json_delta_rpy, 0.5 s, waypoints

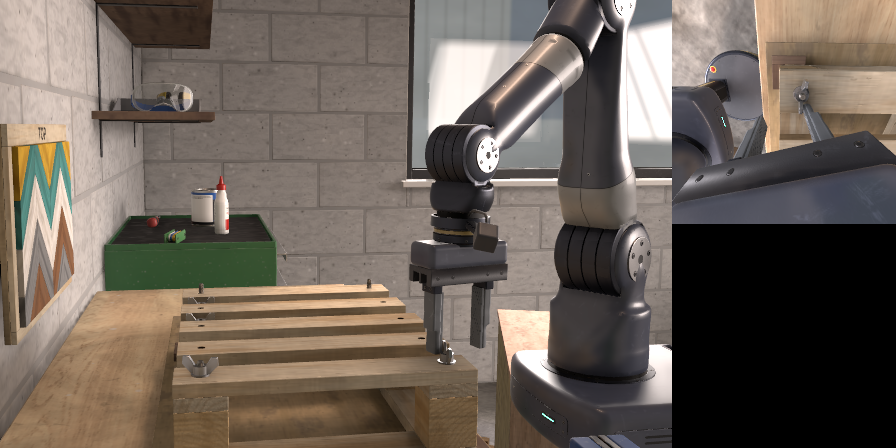R 341 175 150, 1 1 -100, 95 30 1, 54. Base. Camera 634 1034 403, -16 -98 -13, -99 17 1

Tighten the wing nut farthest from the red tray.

{"arm": {"position": {"x": -21.2, "y": 36.1, "z": 0.1}, "rotation": {"roll": -0.6, "pitch": -0.1, "yaw": 8.2}}, "base": {"forward": 0.2, "left": 0.0, "turn_left": 0.0}}
